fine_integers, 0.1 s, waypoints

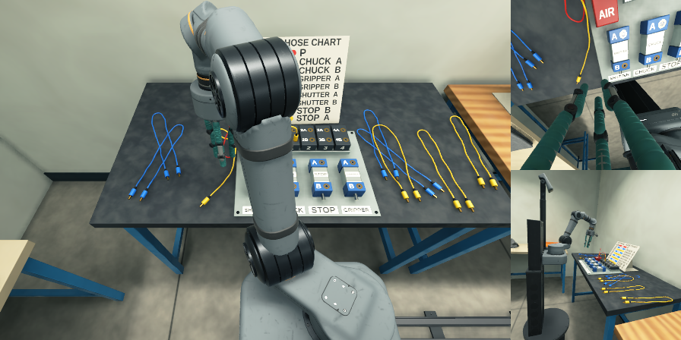R 418 251 176, -18 -1 -98, 48 -87 -8, 32. Base. Head 0 55. Camera 12 169 689, 57 0 -82, 0 -100 0
41811,25144,17640,-29979,-7777,2767,3218,0,0,0,-17,9600

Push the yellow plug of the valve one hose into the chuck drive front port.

38968,29661,15609,-29884,-3515,3776,3221,1,26,-1,-86,9597
